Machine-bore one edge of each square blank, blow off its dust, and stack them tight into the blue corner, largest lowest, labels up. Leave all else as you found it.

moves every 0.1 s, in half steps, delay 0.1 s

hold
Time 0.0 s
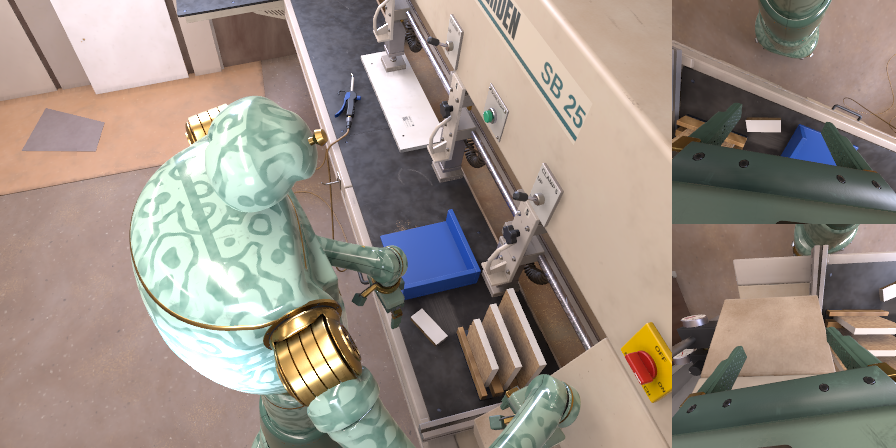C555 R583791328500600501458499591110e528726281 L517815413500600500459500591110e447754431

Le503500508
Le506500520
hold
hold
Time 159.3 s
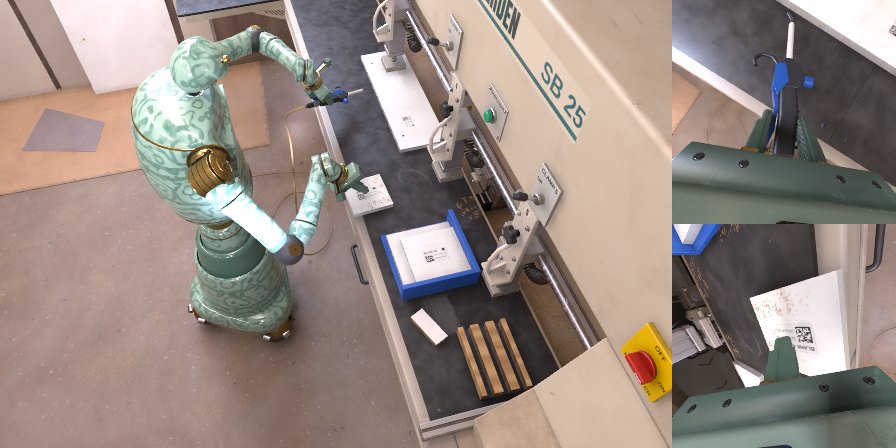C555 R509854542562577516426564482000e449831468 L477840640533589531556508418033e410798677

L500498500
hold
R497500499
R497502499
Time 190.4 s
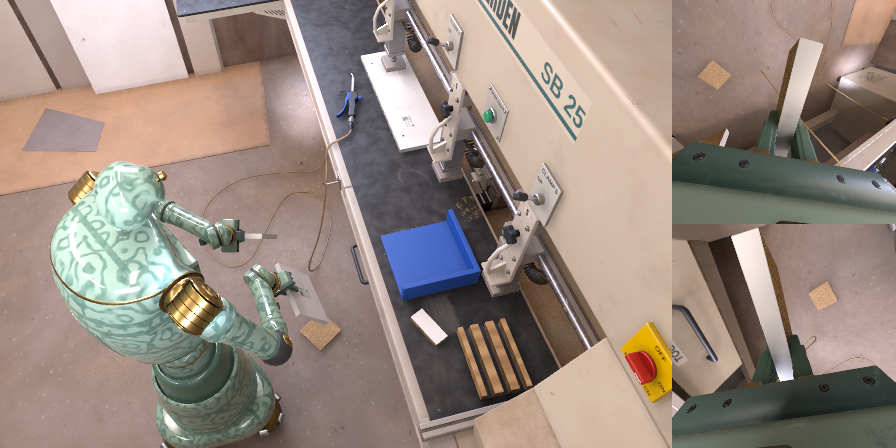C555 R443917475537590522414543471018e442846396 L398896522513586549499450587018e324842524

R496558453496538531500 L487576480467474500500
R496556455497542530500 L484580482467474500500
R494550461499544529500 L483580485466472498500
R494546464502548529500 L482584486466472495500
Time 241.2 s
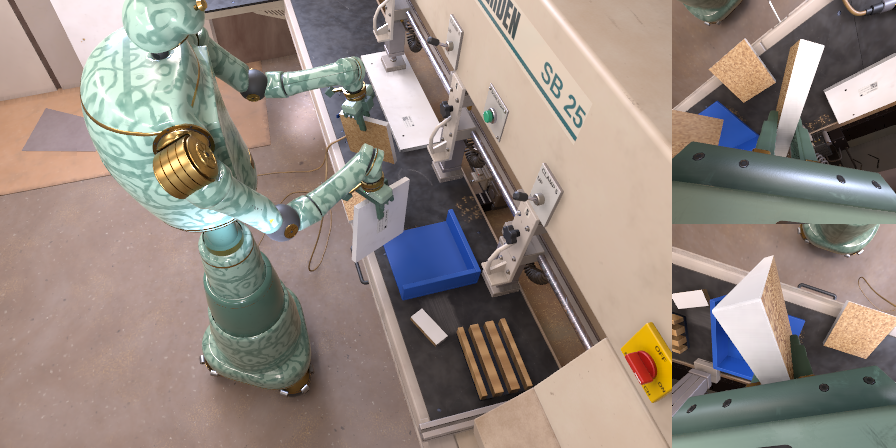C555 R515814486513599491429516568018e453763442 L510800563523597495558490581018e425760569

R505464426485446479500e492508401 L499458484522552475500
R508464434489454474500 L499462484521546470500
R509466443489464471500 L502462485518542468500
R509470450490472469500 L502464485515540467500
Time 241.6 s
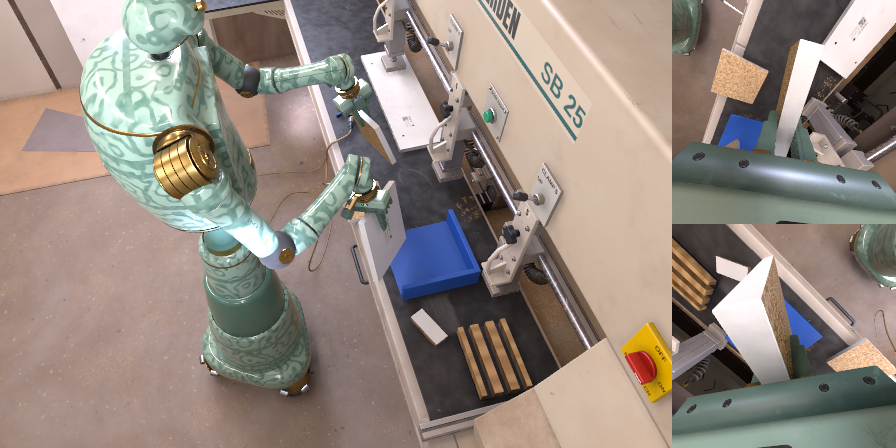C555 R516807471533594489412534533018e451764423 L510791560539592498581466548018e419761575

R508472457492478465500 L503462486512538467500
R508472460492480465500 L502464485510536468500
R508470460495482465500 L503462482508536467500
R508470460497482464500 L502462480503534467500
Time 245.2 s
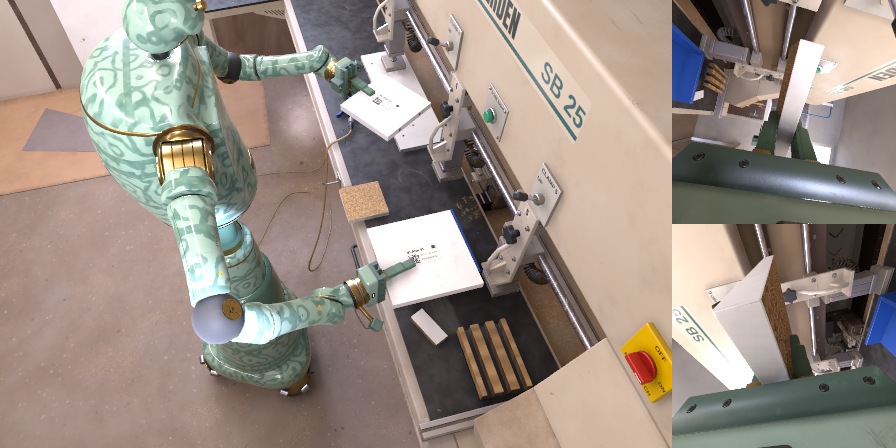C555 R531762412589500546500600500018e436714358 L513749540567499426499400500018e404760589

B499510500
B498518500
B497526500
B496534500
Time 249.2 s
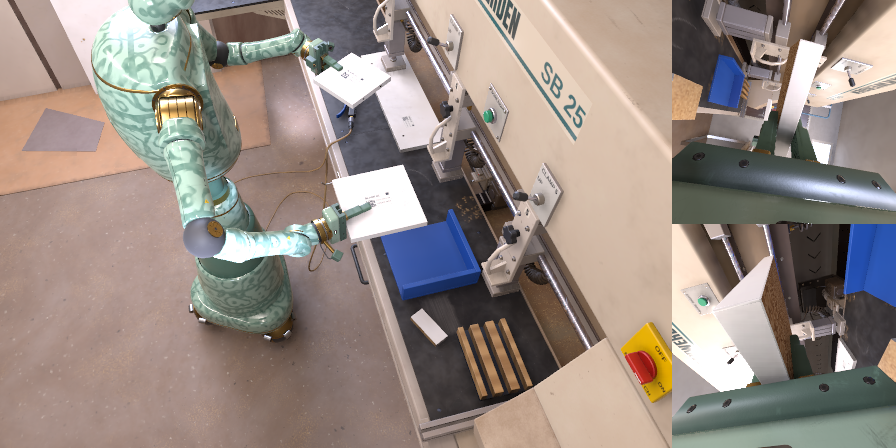C555 R509792475589500546500600500018e414742421 L491779603567499426499400500018e381790645

R498540501e500542500 L497540499e501546494
R498538501e500542500 L497540499e501546494
R498538501e499540498 L498538501e502546496
R498540501e500542500 L498538501e502546496
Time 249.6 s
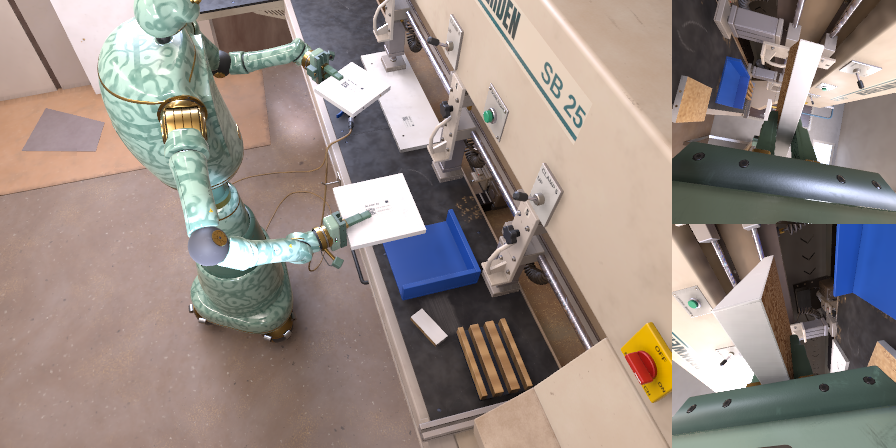C555 R509801475589500546500600500018e414751421 L491788603567499426499400500018e381800645

R498540501e500542500 L498540501e501546497
R498538501e500538500 L497540499e501546497
R498538501e500540500 L497540499e501546494
R498538501e500540500 L497540499e501546494
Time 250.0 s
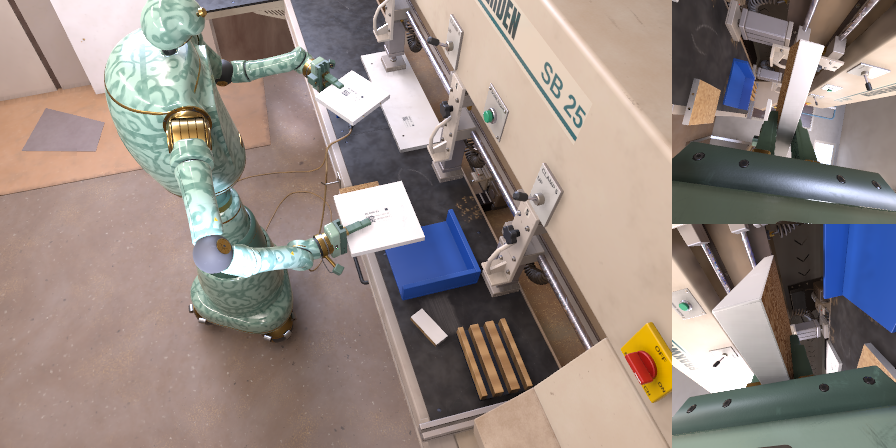C555 R509811475589500546500600500018e415762421 L491798603567499426499400500018e381812644

R498538501e502538499 L500538500e502546496
R498538501e502538499 L500538500e502546499
R498540501e502540499 L498540501e501546497
R500538500e503536498 L497538499e501546497
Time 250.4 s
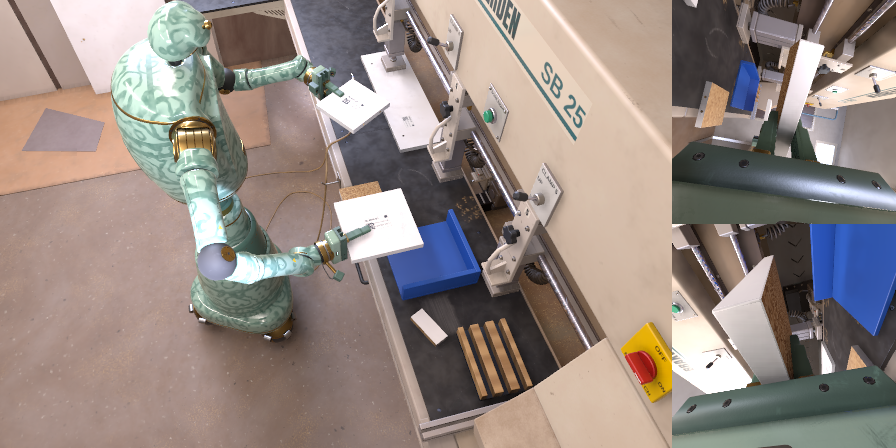C555 R509820475589500546500600500018e416770421 L491807603567499426499400500018e381821644

R498536501e504536500 L497536499e502546499
R498538501e503538498 L498538501e502546499
R498542501e503540501 L498542501e501548497
R498542501e504538500 L498542501e501548497
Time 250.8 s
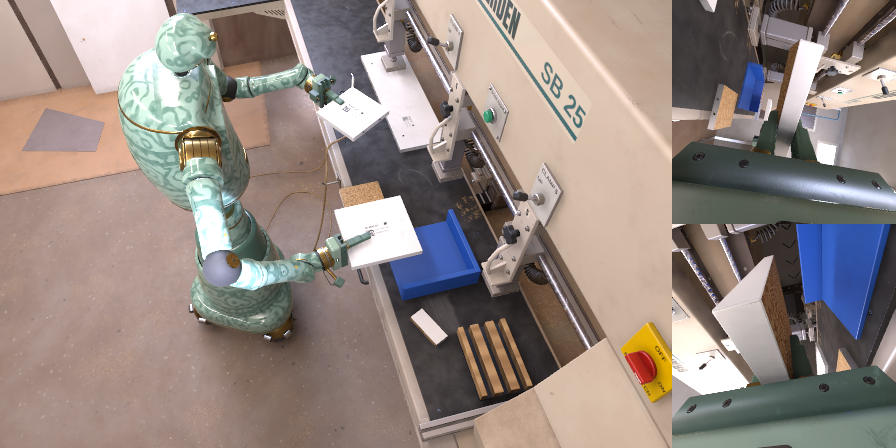C555 R509828475589500546500600500018e417776421 L491815603567499426499400500018e382828644

R498538501e506534499 L498538501e502546499
R498538501e504536500 L497538499e501546497
R498538501e504536500 L497540499e501546497
R500536500e507532500 L497536499e502546499
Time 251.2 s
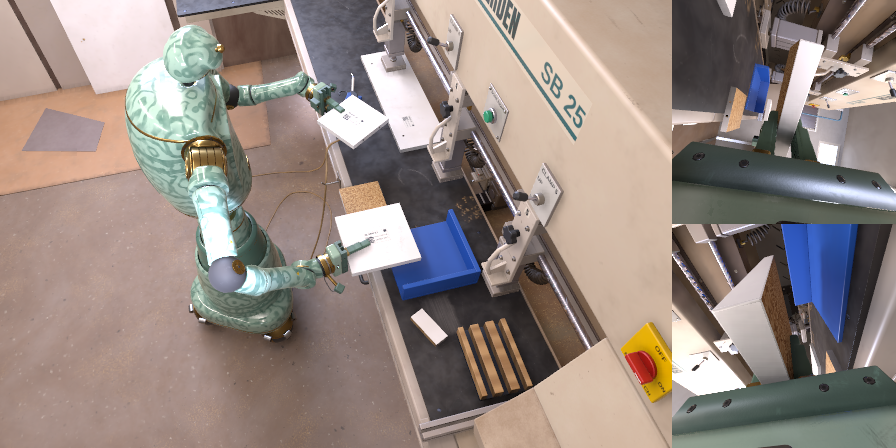C555 R509837475589500546500600500018e418784421 L491824603567499426499400500018e382838645

R500532500e511524498 L498532501e502544503
R498526501e513516499 L498526501e503542505
R497516502e509510499 L497516499e504532502
R498508501e502510499 L497506499e502518499
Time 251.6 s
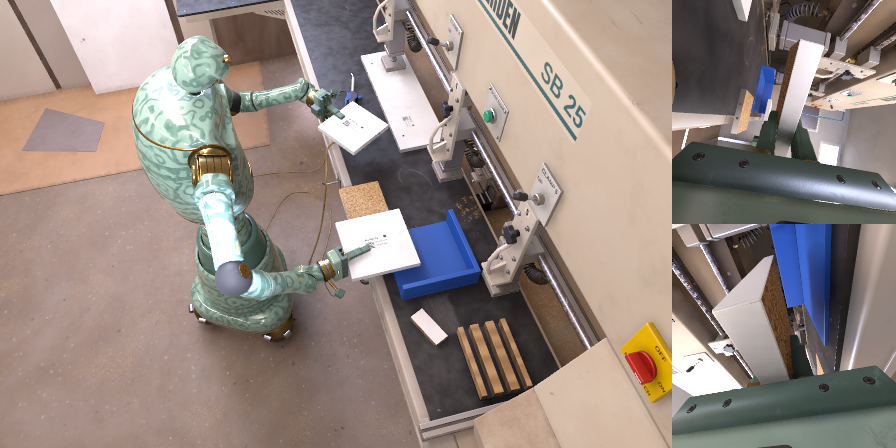C555 R509844475589500546500600500018e422789421 L491832603567499426499400500018e382848646

Re497506499 L497500499e500506496
Le500502496
hold
hold
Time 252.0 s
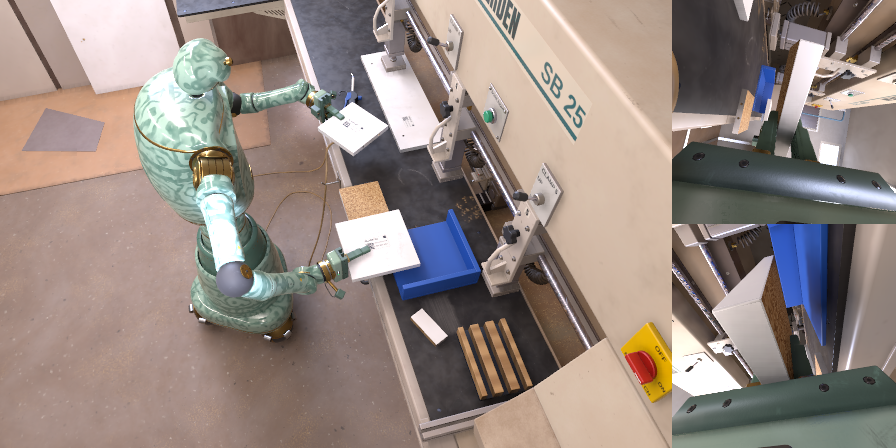C555 R509845475589500546500600500018e422790421 L491832603567499426499400500018e382849646

R498496501
R502500499
R518514491
R537528484
R546536479
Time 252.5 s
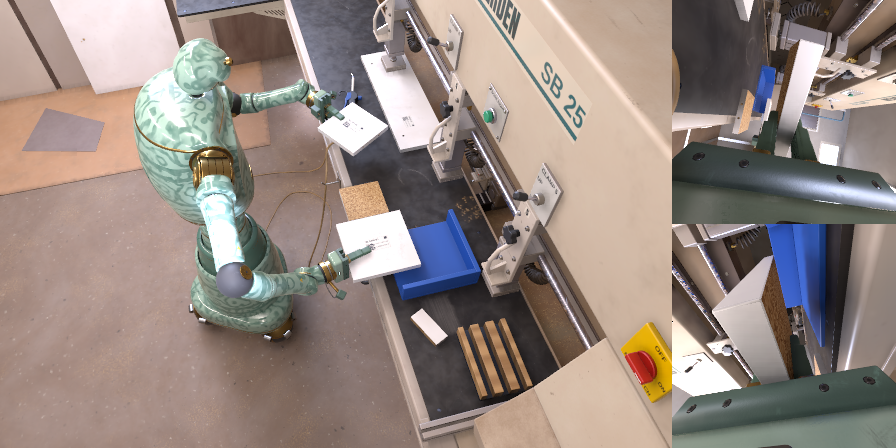C555 R510846474589500546500600500018e421792421 L490832603567499426499400500018e382849646

R547536478
R543534478
R538532481
R523528488
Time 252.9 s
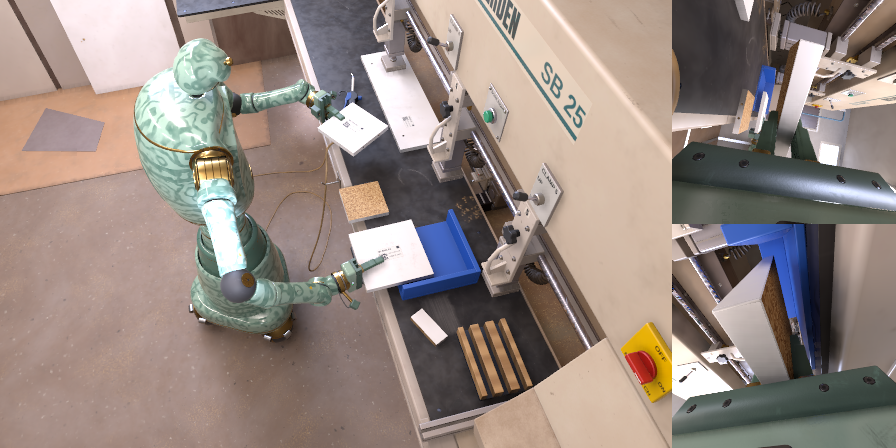C555 R521855469588500547500600500018e422808426 L491832603567499426499400500018e382849646

R511520495
R503508498
R500500500500500500510
R497496499500500500507
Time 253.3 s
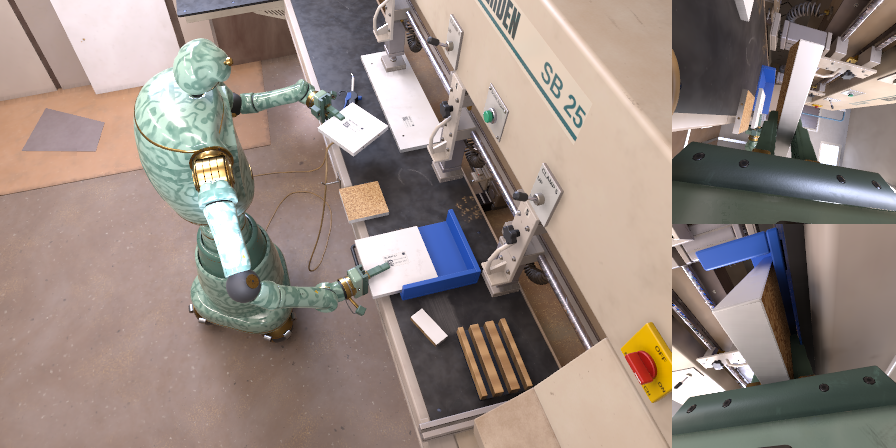C555 R524859468589500546500600500020e423811428 L491832603567499426499400500018e382849646

R497502499
hold
hold
hold
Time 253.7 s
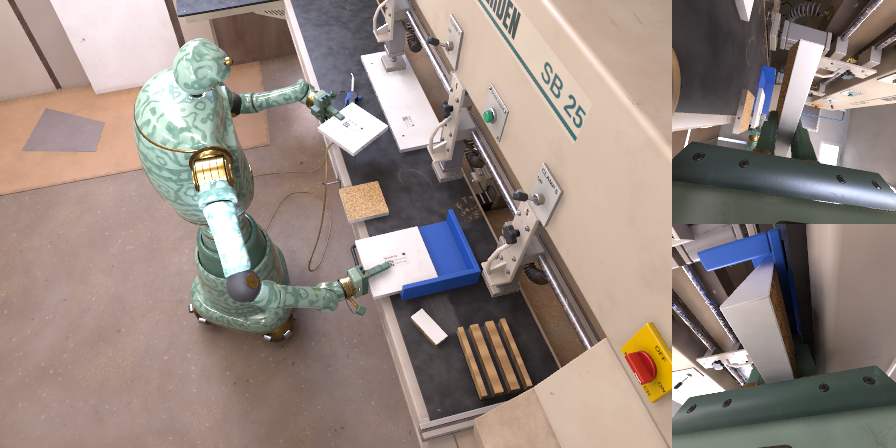C555 R524859468589500546500600500025e423811428 L491832603567499426499400500018e382849646

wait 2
R499500498
hold
R499500498
hold
R500500500
hold
R490500495
R472500485
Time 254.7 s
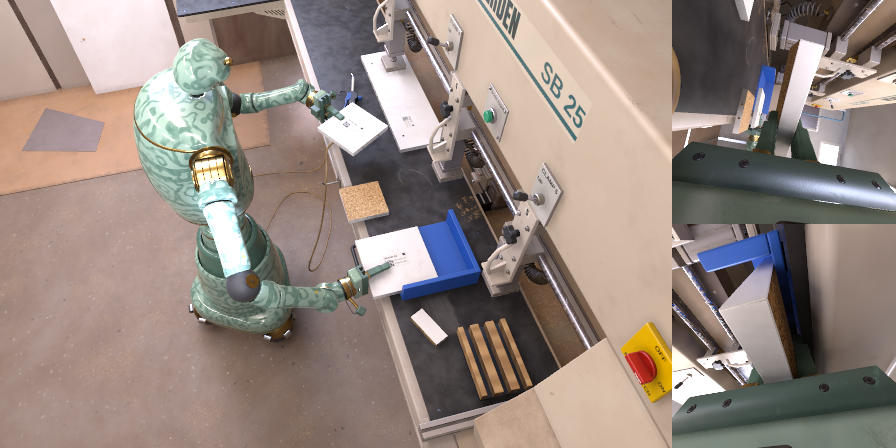C555 R524859468589500546500600501024e423811427 L490832603567499426499400500018e382849646

R458502479
R455502476500500500509
R447502472
R438500468500500500510
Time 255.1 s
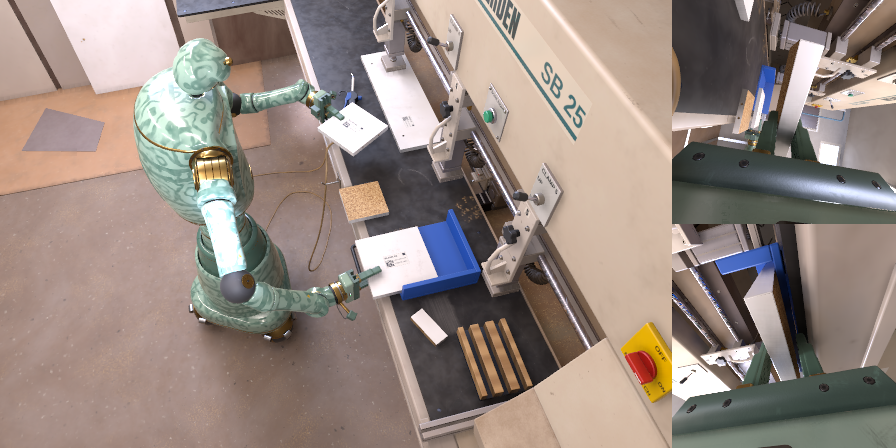C555 R514859463589500546500600500034e419805424 L490832603567499426499400500018e382849646

R435500472494500501500
R443500484485502502507
R459498502472506504500
R475498520458508505506
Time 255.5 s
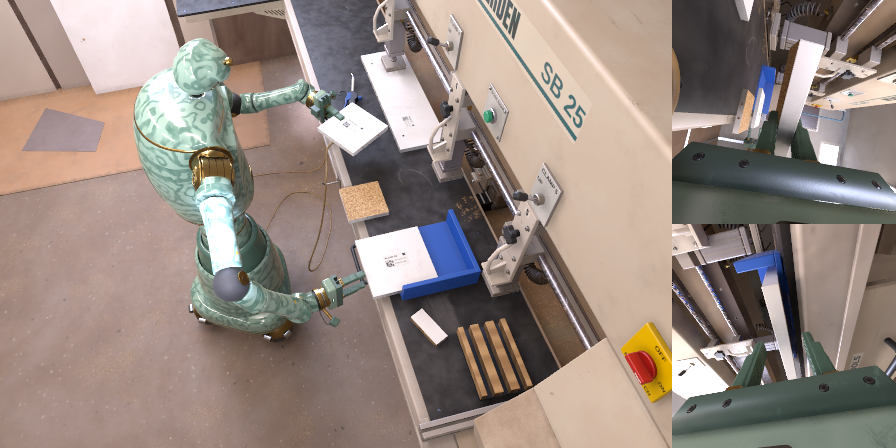C555 R503860459590507544498599490050e419794421 L490832603567499426499400500018e382849646

R484500531451508505500
R486500535449508506507
R487498532449508506500
R487498532450510507507
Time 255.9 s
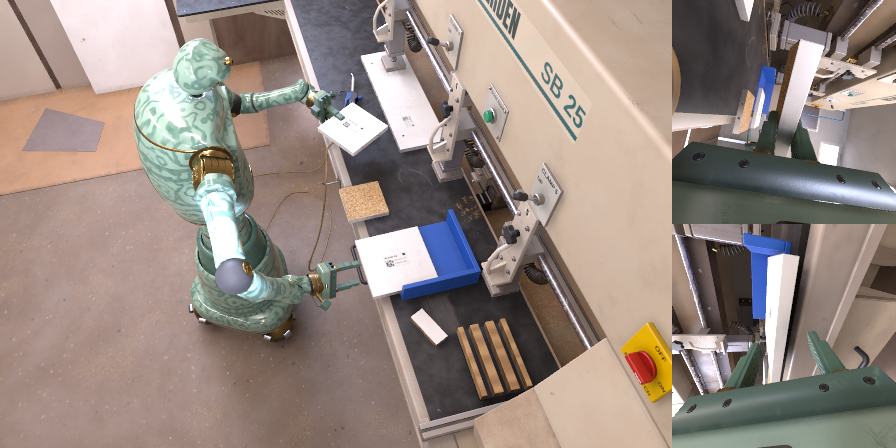C555 R500860466591525532492589456063e423784421 L490832603567499426499400500018e382849646

R487498532448510507500
R486498530448508507506
R486498527448508507500
R486496527449510506507
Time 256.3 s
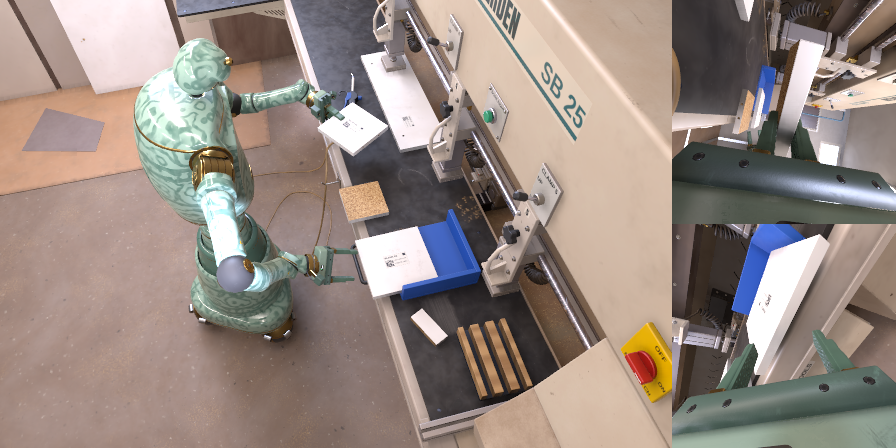C555 R497859471591537517485570430076e424784421 L490832603567499426499400500018e382849646

R485496528450510507500
R485494528450508507506e468590513
R486494527448508507500e468604520
R486494527448510507507e476612534
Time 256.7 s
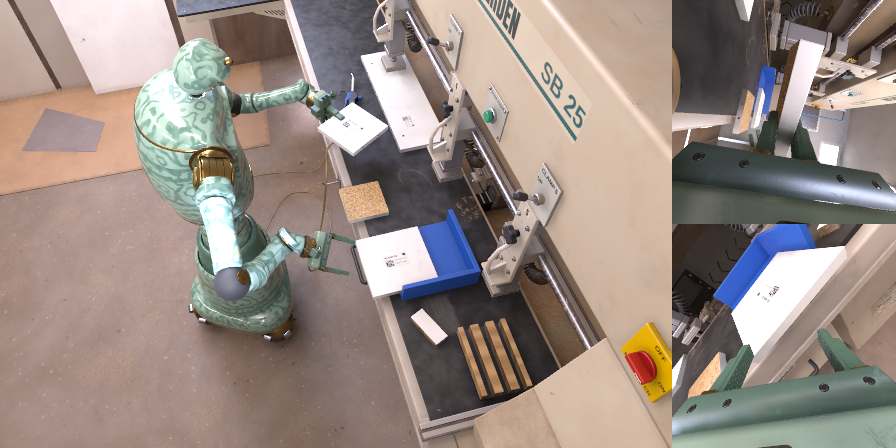C555 R494858478589544493476536410089e417803423 L490832603567499426499400500018e382849646

R486492530449510508500e486612546
R486492530450508507500
R488494522463506504500
R494496509482504502500
